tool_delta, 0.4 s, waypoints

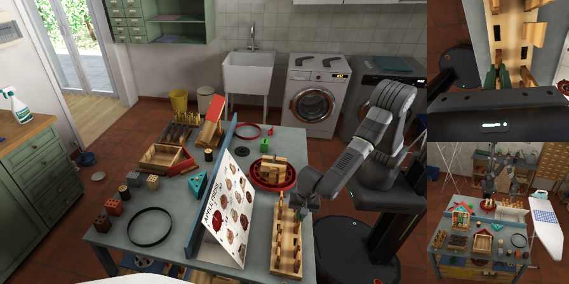R 318 858 628, 0 100 0, -97 0 25, 7. Base. Camera 979, -2 59 81, 100 4 0

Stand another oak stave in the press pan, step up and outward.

R497502352500500499493
